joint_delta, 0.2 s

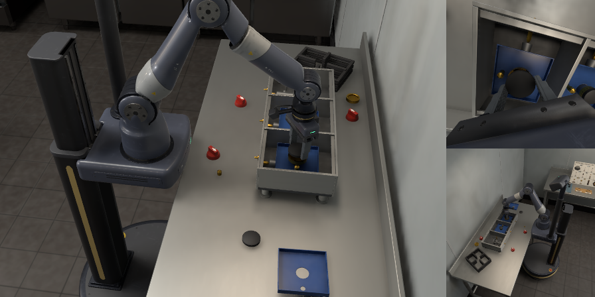R joints -3 39 87 0 54 -27, 518 27 130, 0 0 -100, -51 86 0, 59. Torso joints 580. Base. Camera 461 -1056 1095, -11 73 -67, 99 15 0

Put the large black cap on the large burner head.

R502500500500500498490
